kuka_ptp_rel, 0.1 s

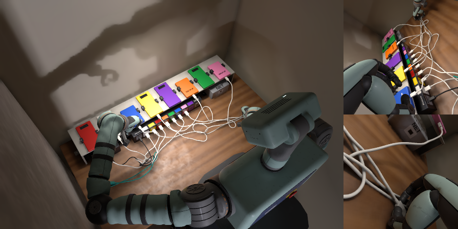R joints -11 20 -5 116 15 -89 60, 342 -358 800, -8 -18 -98, 91 -42 0, 2, tips 15 28 90, 15 49 91, 5 36 61. L joints 48 67 -38 103 120 -77 -17, 473 228 1043, 9 2 -100, -26 97 0, 9, tips 15 -24 90, 14 -55 92, 5 -36 62. Torso joints 317. Base. Camera -86 446 2074, 44 -32 -84, -56 -83 2

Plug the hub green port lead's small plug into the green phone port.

R: GRIP(0.0)
R: SET_middle({middle_x 0.0, middle_y 0.0, middle_z -1.6})
L: GRIP(9.2)
